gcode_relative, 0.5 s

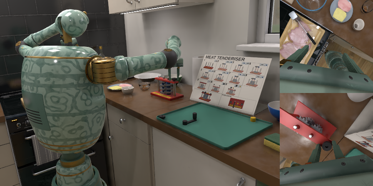R 615 -243 130, 0 0 -100, 49 -87 -1, 37. L 336 330 284, 29 0 -96, 0 -100 0, 110. Base. Camera -596 -968 446, 74 61 -27, 62 -78 -6

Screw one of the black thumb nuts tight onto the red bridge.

T1 G91 G1 X-0.1 Y-0.5 Z-0.4 A-0.1 B-0.3 C57.7 S36.9
